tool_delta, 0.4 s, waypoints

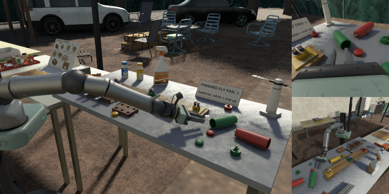R 256 523 909, 95 31 6, 6 0 -100, 26. Base. Camera 566, 0 41 91, 100 0 0

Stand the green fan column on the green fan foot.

R500499544500500500500 B500500500
